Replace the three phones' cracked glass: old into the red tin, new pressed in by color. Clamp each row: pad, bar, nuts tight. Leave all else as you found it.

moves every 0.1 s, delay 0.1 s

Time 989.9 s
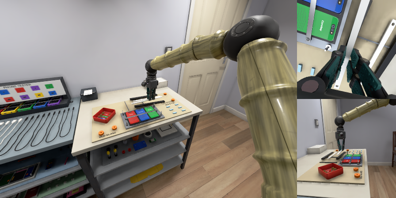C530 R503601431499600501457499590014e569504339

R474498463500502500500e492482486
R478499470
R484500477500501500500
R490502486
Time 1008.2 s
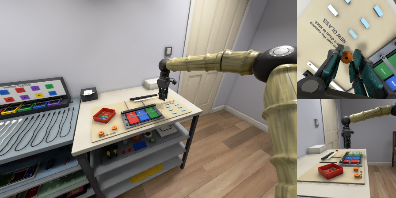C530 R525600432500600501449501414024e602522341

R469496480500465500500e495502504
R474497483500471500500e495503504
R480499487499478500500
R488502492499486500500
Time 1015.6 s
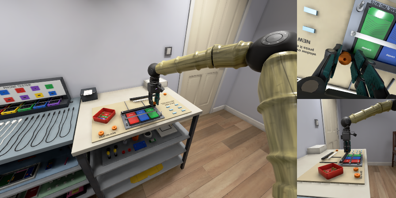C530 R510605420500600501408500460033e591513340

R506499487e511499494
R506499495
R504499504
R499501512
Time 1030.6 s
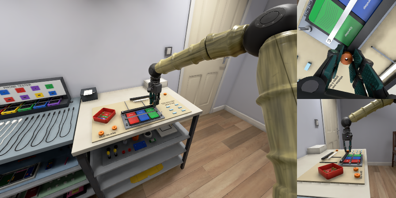C530 R510605421500600501434499575025e578500334

hold
hold
hold
R500494500
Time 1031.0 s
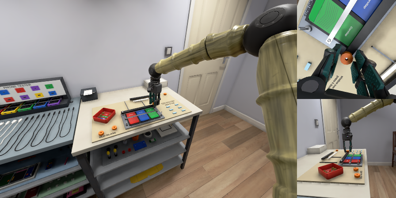C530 R510605421500600500434499575034e578500334

R500488501500499500506
R505485510500489500500
R512488523500475500500e513517511
R517494535500465500500e516529519
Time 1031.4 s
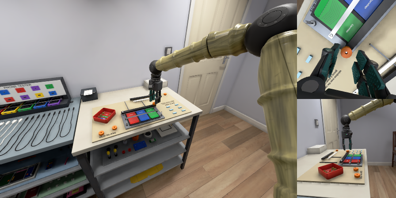C530 R512600424500600501426499567040e580500334

R520499541500458500500e513535522
R521500543500456500500e509536522
R521500542501456500500e505534522
R521501541501457500500e501533520
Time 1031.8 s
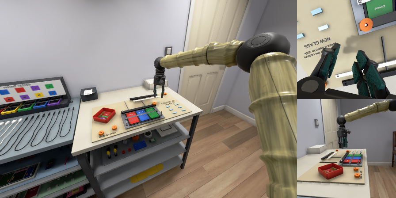C530 R521598442499600500401499511040e585514342

R520501540501458500500e499537522
R518501539501460499500e495536520
R519501539501461499500e488532518
R518500538501461500500e482530517
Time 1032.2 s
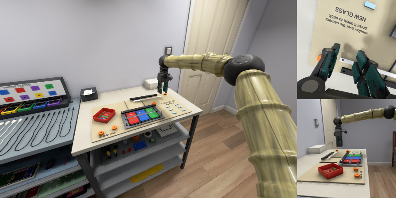C530 R530599459500600500413499451040e584529351

R517500537501461500500e477529517
R515504533501465500500e474529516
R511513523501476499500e481524512
R505519513501487499500
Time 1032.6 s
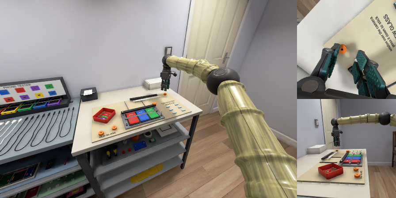C530 R537600474499600499450499413040e575543359

R502516505501494500500
R499510501
R499504499
hold
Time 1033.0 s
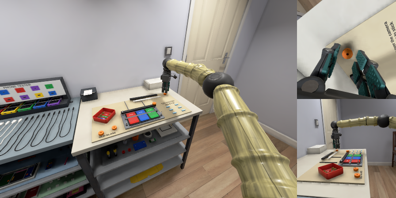C530 R538606476499600500458500409040e573548361

R500500500
hold
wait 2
R499505499
R499512499500501499500
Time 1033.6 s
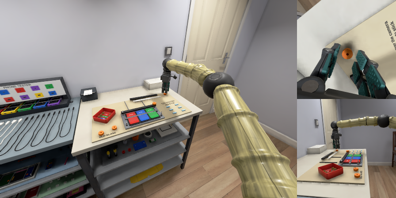C530 R538606476500600500457500410040e573548361

R500514499
R500510499500501500500
R501505499
hold
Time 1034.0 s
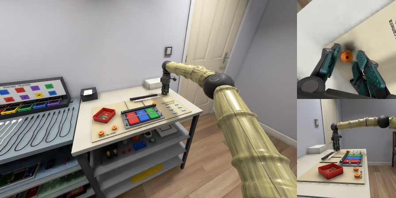C530 R538611475500600500456500410040e574549361

hold
R499499500500500500481
hold
hold
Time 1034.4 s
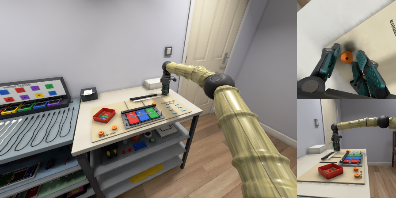C530 R538612475500600500456500410040e574549361

hold
hold
R500500500500500500496
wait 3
R499493499
